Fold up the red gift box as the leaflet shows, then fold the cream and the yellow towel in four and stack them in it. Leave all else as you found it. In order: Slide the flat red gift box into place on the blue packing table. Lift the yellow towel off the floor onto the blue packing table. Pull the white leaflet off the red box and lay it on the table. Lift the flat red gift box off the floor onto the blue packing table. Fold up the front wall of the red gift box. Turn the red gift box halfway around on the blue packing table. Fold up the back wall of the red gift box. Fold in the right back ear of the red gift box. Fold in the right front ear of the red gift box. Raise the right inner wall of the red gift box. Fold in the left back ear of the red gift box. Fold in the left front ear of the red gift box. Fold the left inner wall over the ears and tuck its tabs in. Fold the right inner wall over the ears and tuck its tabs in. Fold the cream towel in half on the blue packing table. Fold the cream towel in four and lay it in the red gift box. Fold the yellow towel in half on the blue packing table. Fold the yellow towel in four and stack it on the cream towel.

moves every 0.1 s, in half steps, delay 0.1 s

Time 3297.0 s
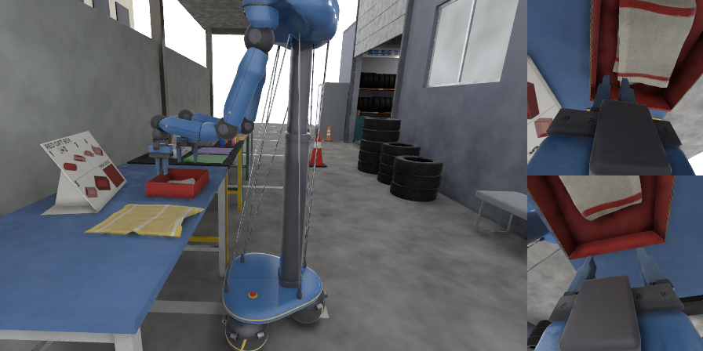C516 R400583611500600500400500506068e474536639 L385586562500600500600500495028e462531544

R496474493500504500500 L532462468499506498500
R497478495502504499500 L528472473497506499500
R495484496 L522478479
R496488498500502500500 L515484483500502500500
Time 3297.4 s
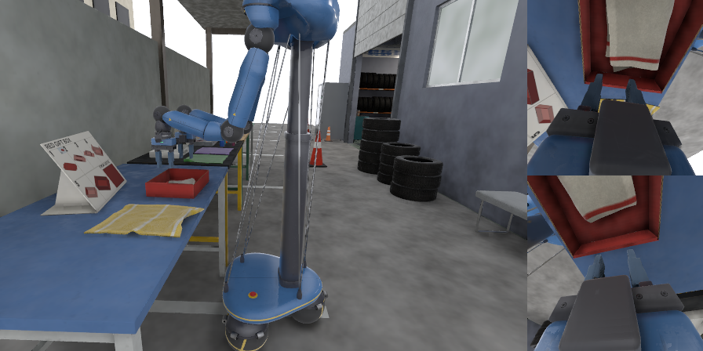C516 R399577609500600500400500509043e471535637 L391577555499600500600501491044e469534541

L506492491
hold
hold
B500502500
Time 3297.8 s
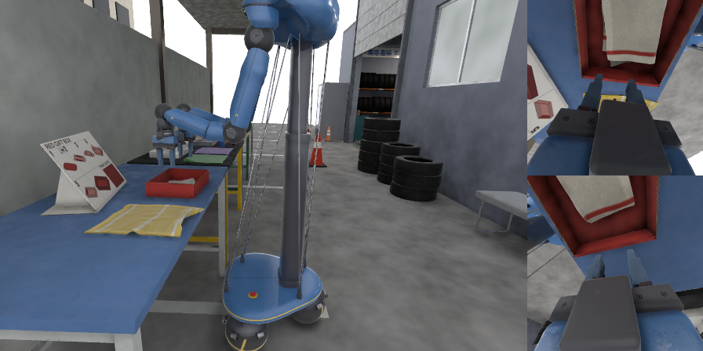C516 R399576609500600500400500510043e471535637 L393576554500600500600500491044e470534541

B500507500
B500515500
B500523500
R500498493 B500531500
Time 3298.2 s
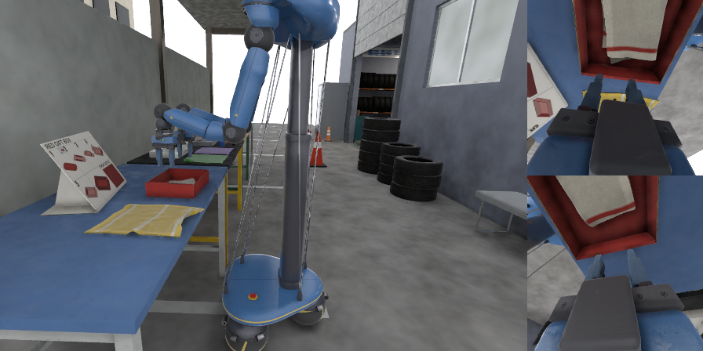C516 R399576604500600500400500510043e471535631 L393576549500600499600500491044e470534535

B500538500
B501544499
B501548499
B500552500
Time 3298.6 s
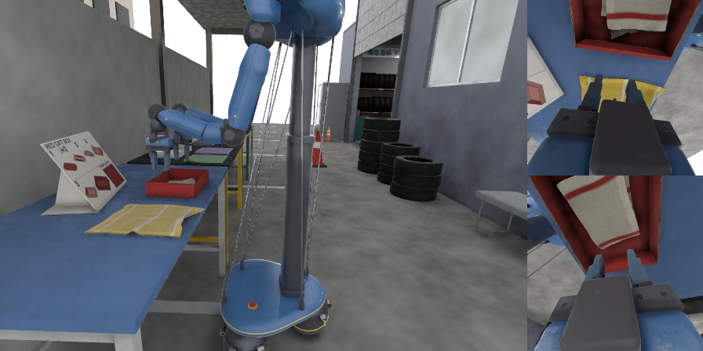C516 R399576587500600500400500510043e472535618 L394576532500600500600500491044e471534522

B500555500
B500558499
B501559499
B500559500
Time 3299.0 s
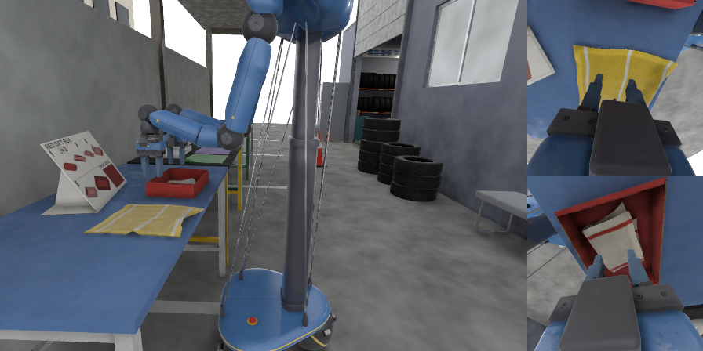C516 R400576563500600500401500510043e473535594 L395576508500600500600500490044e472534497

B500558500
B500556500
B501553499
B501548499
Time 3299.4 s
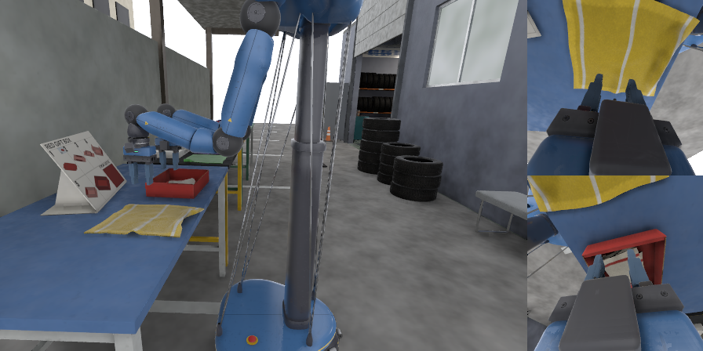C516 R401576534500600500401500510043e474535562 L396576479500600500600500490044e473534466

B500544500
B500538500
B500532500
B500524500
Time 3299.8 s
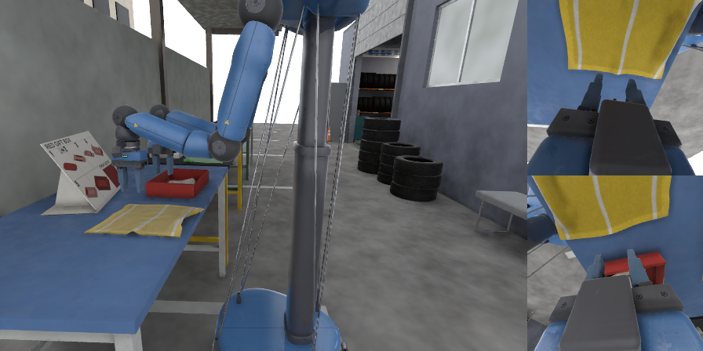C516 R402576516500600501401500510043e475535545 L396576461500600500600500490044e473534448

B500517500
B500509500
hold
hold
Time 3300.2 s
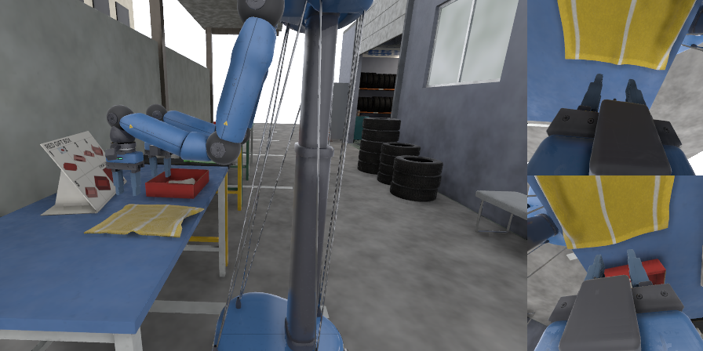C516 R402576511500600501401500510043e475535540 L396576456500600500600500490044e474534443

R500506504 L500506504
R503514501 L503514501
R502522496 L503522498
R502530496 L502530496
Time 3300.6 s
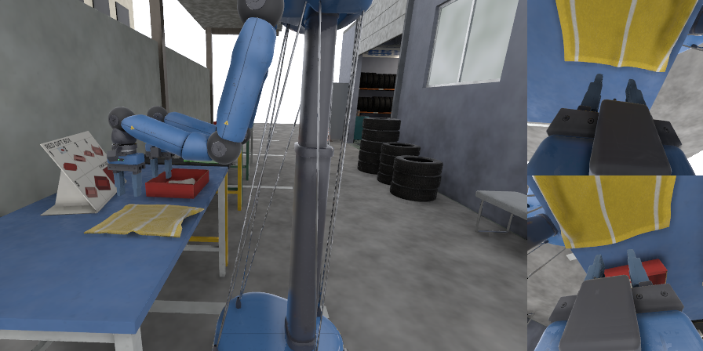C516 R403579512500600500401500510043e475535540 L397579458500600500600500490044e474534444

R503538498 L505540497
R503544501 L506544501
R503546501500498500500 L504546502
R503546501 L504546502
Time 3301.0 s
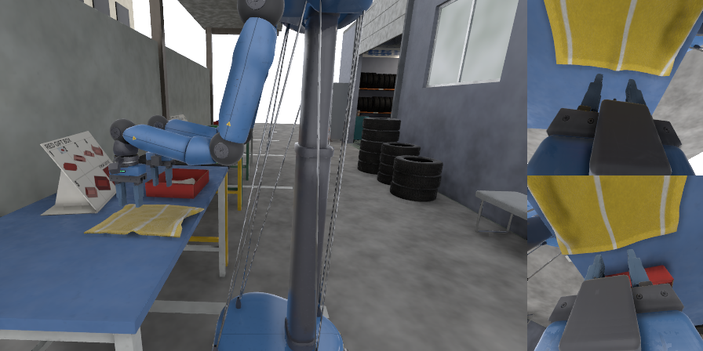C516 R403588512500600500400500510043e477536541 L398588457500600500600500490044e476535443

R504548500 L504546500
R503548498498500501500 L506546498500498500500
R503546498 L506548498
R502544499 L506546501
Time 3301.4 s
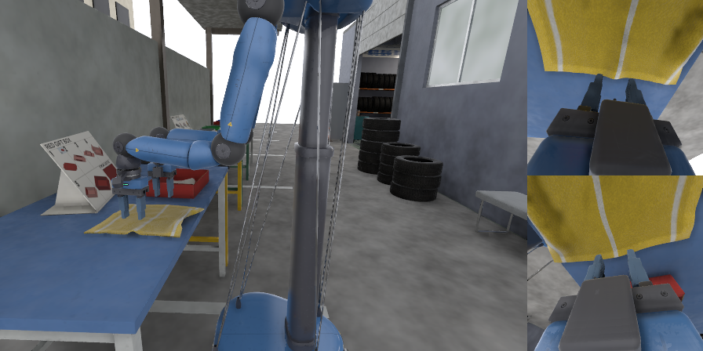C516 R404599512500600500400500509043e478536541 L399599457500600500600500491044e477535443

R502540499 L503540501
R500532500 L500532500
R500524500 L500524500
R500516500 L500516500
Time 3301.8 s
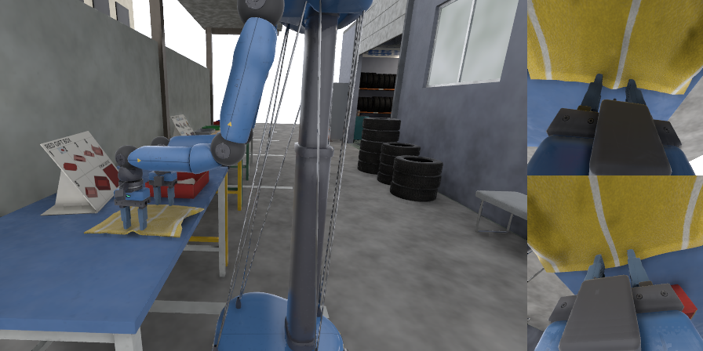C516 R404607512500600500400500509043e477536541 L399607457500600500600500491044e477535443

R500508500 L500508500
hold
hold
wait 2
R502498499
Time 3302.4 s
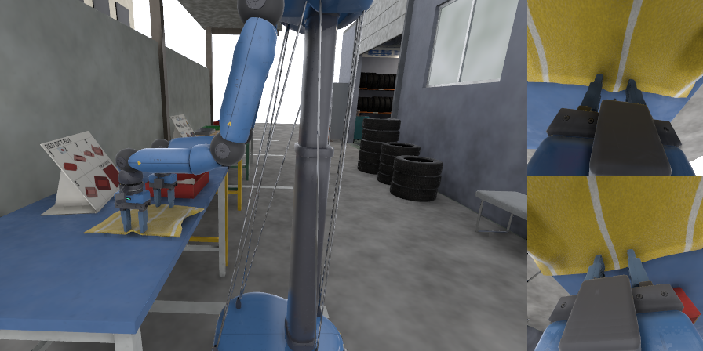C516 R404608511500600500400500509043e477536541 L399608457500600500600500491044e477535443

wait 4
R500502500 L500502500
hold
L500502500
hold
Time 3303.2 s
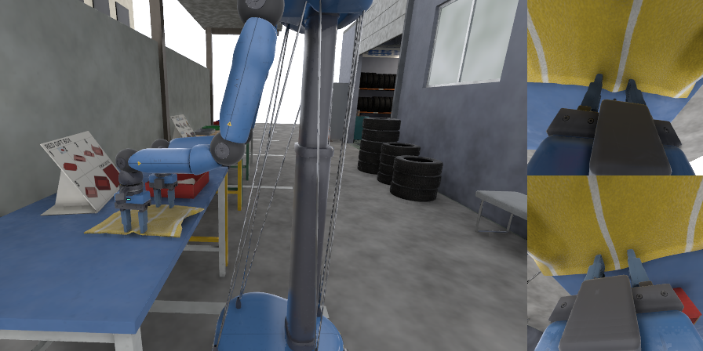C516 R404608511500600500400500509043e477536541 L399608457500600500600500491044e476535443

hold
R500502500 L500502500
hold
hold
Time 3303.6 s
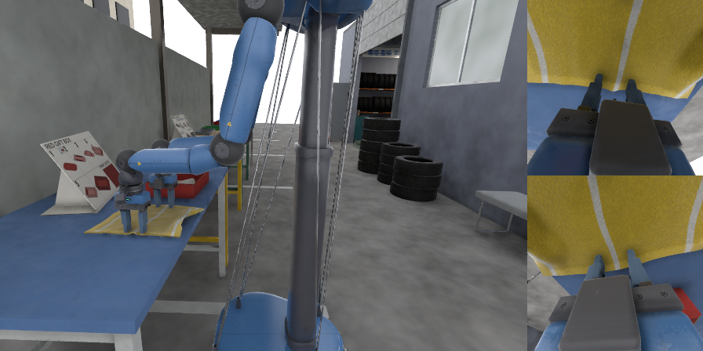C516 R404608511500600500400500509043e477536541 L399608457500600500600500491044e476535443

hold
R500500500500500500497 L500502500500500500497
R500502500
L500502500
R500502500
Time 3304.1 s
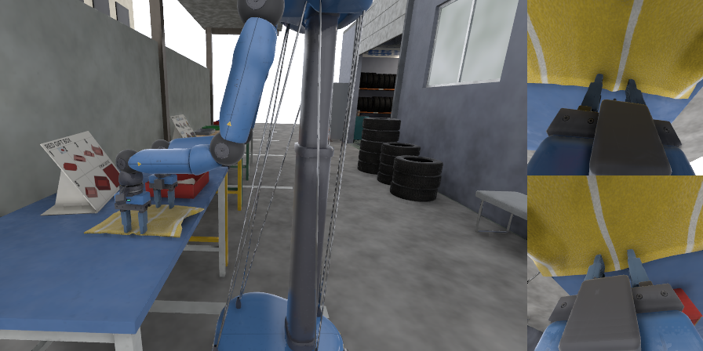C516 R404609511500600500400500509040e477536541 L399609457500600500600500491041e476535443

R500502500500500500497 L502502499500500500497
R500502500 L502504499
R502504499500500500497 L500504500500500500497
hold
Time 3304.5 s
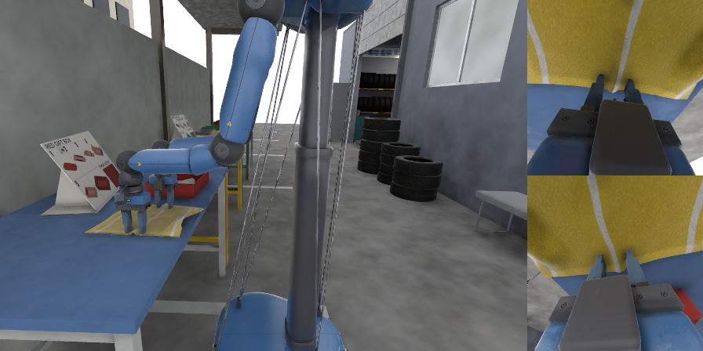C516 R404609511500600500400500509035e477536541 L399609457500600500600500491036e476535443

R500502500500500500497 L500502500500500500497
L500504500
R500502500500500500497 L502504499500500500497
hold
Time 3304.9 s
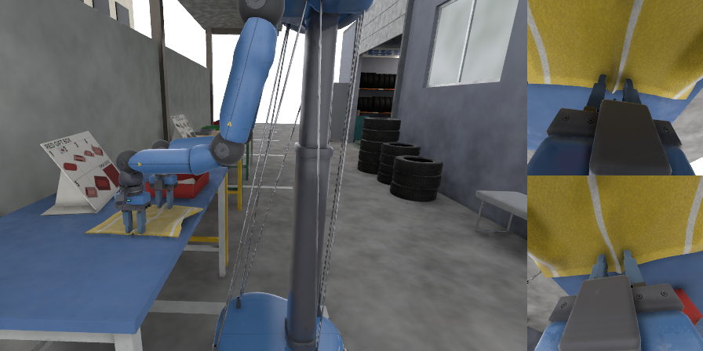C516 R404609511500600500400500509029e477536541 L399609457499600500600501491030e476535443

R500504500500498500497 L502504499499500498497
hold
R500502500500500500497 L500504500500500500497
hold
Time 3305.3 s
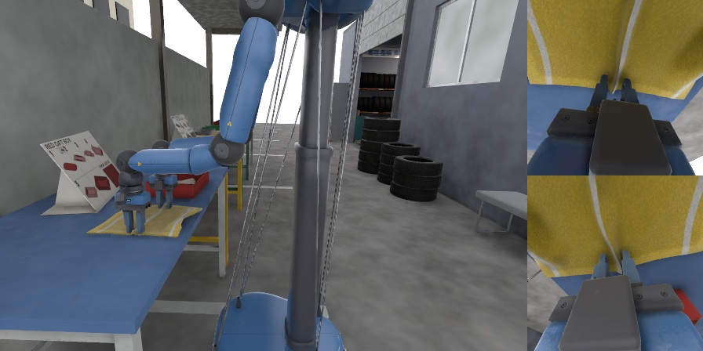C516 R404609511499600500400499509023e477536541 L399609457500600499600500491025e476535443

R500504500502500499497 L500504500502500499497
hold
R501502502499500498497 L500504500500500500497
R501504502
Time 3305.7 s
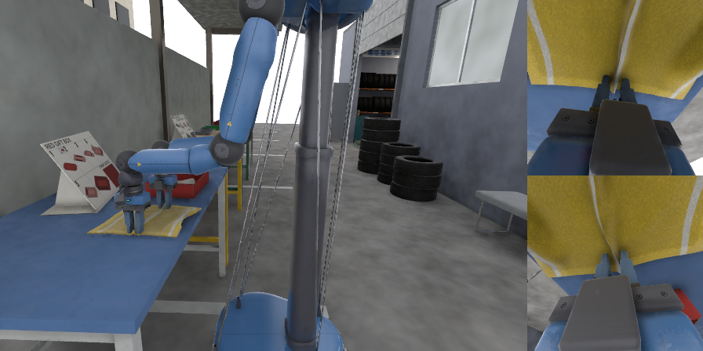C516 R404609511500600500400500509018e477536541 L399609457500600500600500491020e476535443

R500504500500500500497 L502504499500500500497
hold
R502504499500500500497 L502506499499500498497
hold
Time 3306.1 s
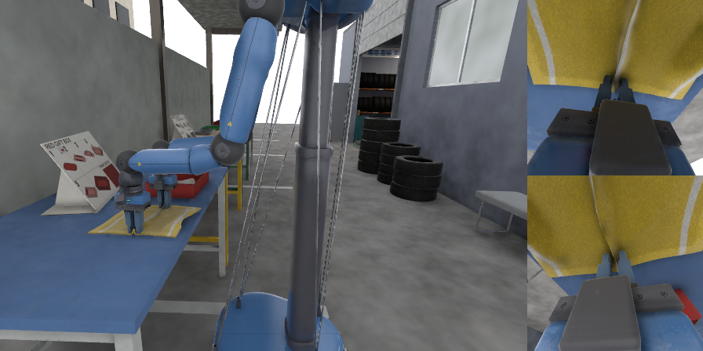C516 R404609511500600500400500509014e477536541 L399609457500600500600500491015e476535443

R501504502500500500497 L502504499500500500497
hold
R503504501502500499497 L500504500500500500497
hold
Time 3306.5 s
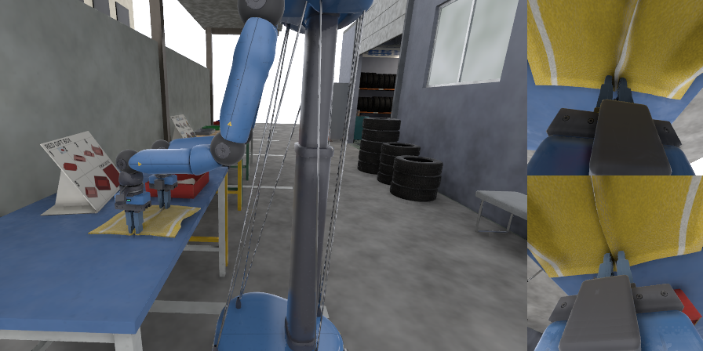C516 R404609511499600500400499509009e477536541 L399609457499600500600501491011e476535443

R500506500499500498497 L502506499499500498497
hold
L502504499500500500497
R501504502
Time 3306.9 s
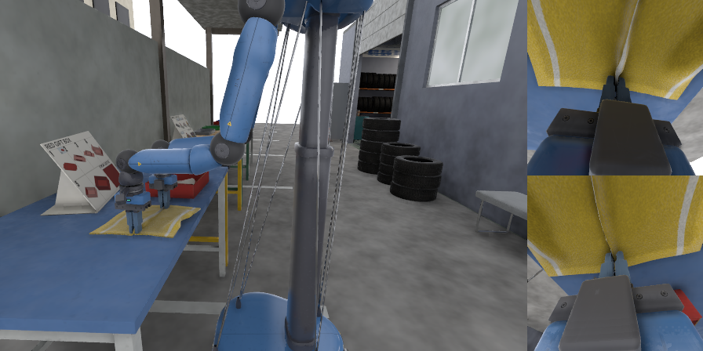C516 R404609511500600500400500509007e477536541 L399609457499600500600501491006e476535443

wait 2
L500506500
L500506500499500498507
L502504499
hold
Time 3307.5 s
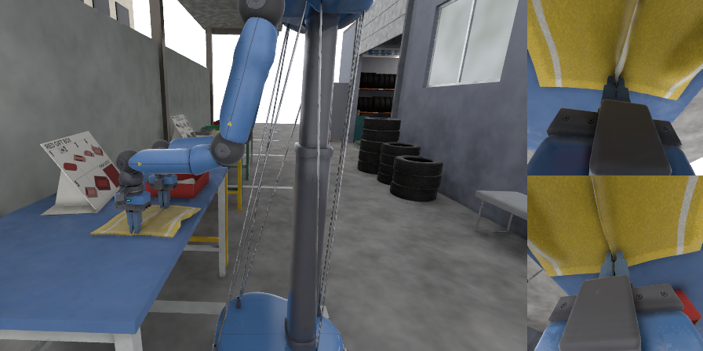C516 R404609511500600499400500509007e477536541 L399609457500600499600500491006e476535443

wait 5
L500506500
hold
hold
L500504500
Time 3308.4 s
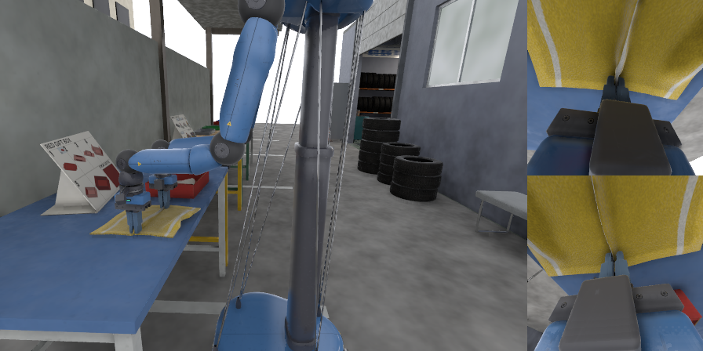C516 R404609511500600499400500509007e477536541 L399609457500600499600500491006e476535443

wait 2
L502504499500500500490
hold
R503498501 L500500500
R503490501 L502492499
R500480500 L501484497
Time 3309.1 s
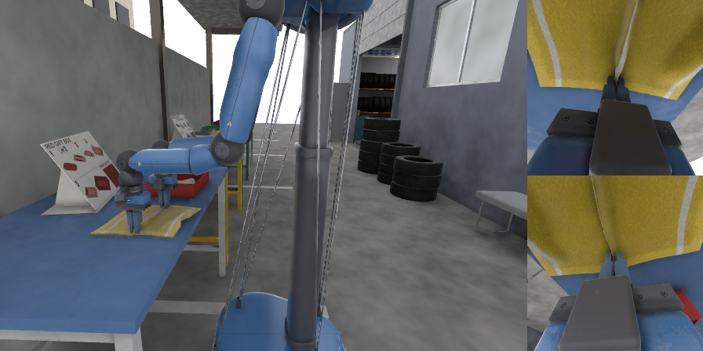C516 R404608511500600500400500509006e477536541 L399608457500600499600500491006e477535443

R500470500 L501476497
R502460499501502502500 L502468499502500499500
R502454499 L502462499
R500452500 L501460497
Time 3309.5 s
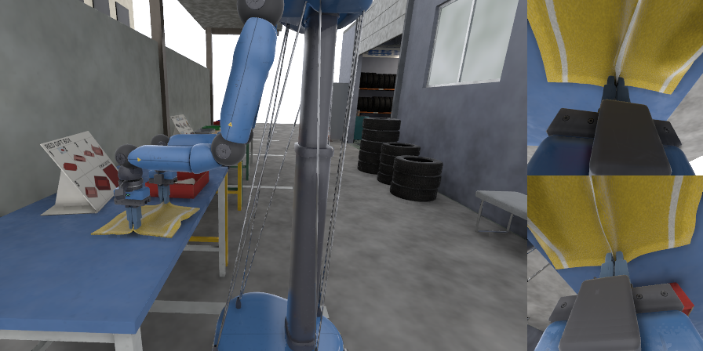C516 R404602511500600500400500509006e478536541 L399603457500600500600500491005e477535443

R497454499500498500500 L501460497
R497454499500496500500 L501462497500498500500
R494452499498496501500 L501462497501496502500
R493452497499494503500 L502460499503496501500
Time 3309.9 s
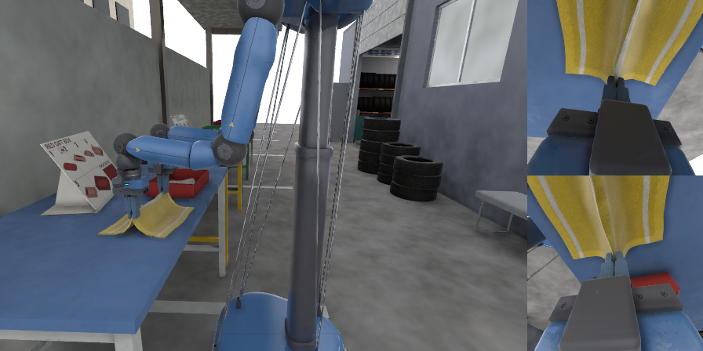C516 R404590511499600500400499508006e478536541 L399594456500600501600500492005e479535443

R491454496498492504500 L503460498503496501500
R489454493498490504500 L504462495502494503500
R486456492498490504500 L506462494502494503500
R482462483498486504500 L506462494504492502500
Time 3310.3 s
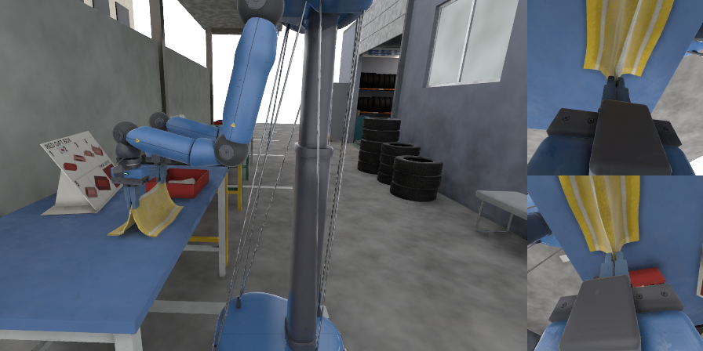C516 R401580510496600498400496501006e476536540 L400585456498600503600503496005e480536442

R477472474499482503500 L506464494504490502500
R472482468499480503490 L506468491505484504500
R470490464499480503500 L505472485503480505500
R469492463501480502500 L505478482502478503500
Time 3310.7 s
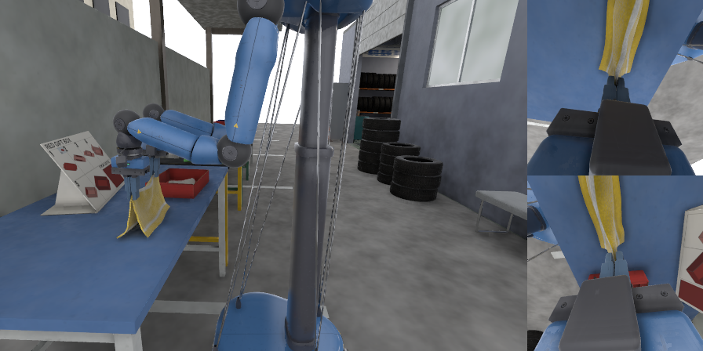C516 R396575504494600496401494488005e470534537 L401577454495600505600505506005e482536441

R472494463500478500500 L505484482502478503500
R472494463498478501500 L504490481502478503500
R472494463499478503500 L504492481501476502500
R471494462499478503500 L503492482501476502500
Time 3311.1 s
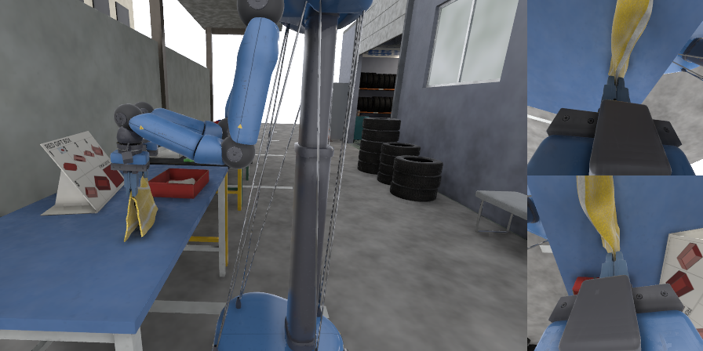C516 R390573497495600495404494474004e464531533 L402574450492599506598507520005e484536440

R469494463499480503500 L504494481501478502500
R470494464501480502500 L504494481502478503500
R472494463500478500500 L504494481502476503500
R471492462498478501500 L504494481501476502500
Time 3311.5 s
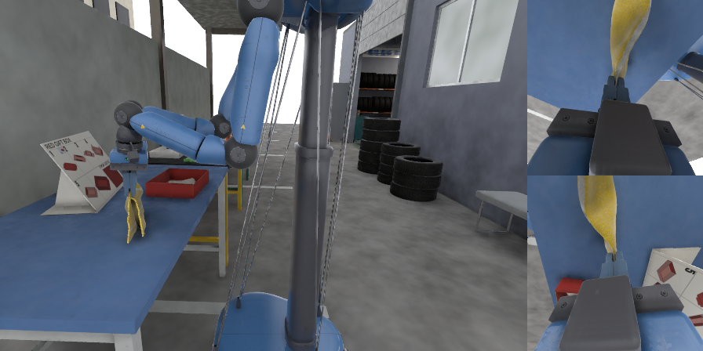C516 R383572488494600495410493457004e455526527 L403573445488599505592508539005e487537440

R471492462499478503500 L504494481501478502500
R472494463499480503500 L504494481501478502500
R472494463501480502500 L504494481502476503500
R472494463501478502500 L504494481502476503500
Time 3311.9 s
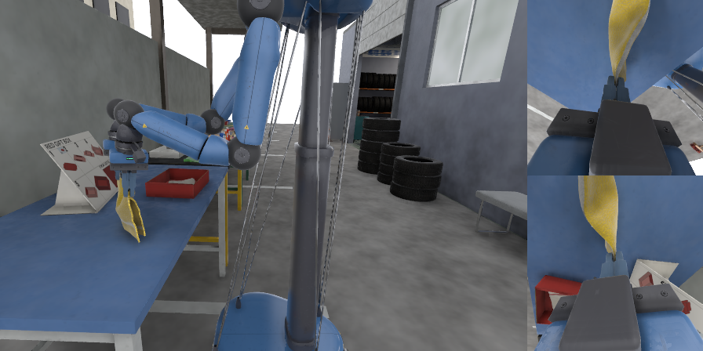C516 R376571479494600494418492443004e448521521 L404571441486599504583509555005e489537439

R472494463498478501500 L504494481501478502500
R471494462498480501500 L504494481501478502500
R469492463499480503500 L504494481502478503500
R470492464499478503500 L504494481502476503500
